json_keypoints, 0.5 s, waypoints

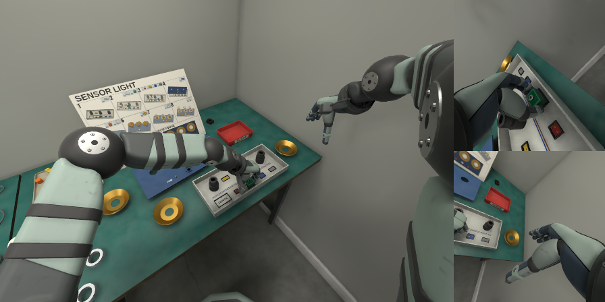R 503 -274 258, 0 0 -100, 100 0 0, 81, tips 13 -10 103, 18 89 104, 3 90 105, -11 90 102. L 507 -109 20, 1 0 -100, -52 86 0, 28, tips 13 -19 104, 20 -59 105, 5 -59 105, -8 -36 47. Base. Head -3 45. Camera 135 -6 559, 70 -4 -71, -6 -100 0
{"right": {"points": [502.8, -273.7, 378.4, 452.3, -273.7, 258.5, 552.9, -273.7, 258.3], "thumb": [12.5, -10.3, 103.3], "index": [17.8, 89.0, 104.3], "middle": [3.3, 89.6, 105.3], "ring": [-10.6, 89.9, 102.2]}, "left": {"points": [505.4, -109.4, 139.6, 494.5, -88.7, 19.5, 519.2, -129.5, 19.7], "thumb": [13.2, -18.5, 104.2], "index": [19.8, -58.8, 105.0], "middle": [5.4, -58.7, 105.1], "ring": [-8.3, -35.7, 46.5]}, "base": [0.0, 0.0, 0.000], "head": [-0.060, 0.788]}

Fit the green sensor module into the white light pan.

{"right": {"points": [503.0, -273.2, 378.0, 452.7, -273.1, 258.0, 553.3, -273.2, 257.9]}, "left": {"points": [505.6, -109.9, 140.1, 492.9, -86.2, 20.0, 521.2, -132.8, 20.2], "thumb": [13.2, -13.8, 104.3], "index": [19.9, -63.1, 105.2], "middle": [5.7, -63.1, 105.2], "ring": [-8.3, -35.3, 46.8]}, "base": [-0.1, -0.2, 0.000]}
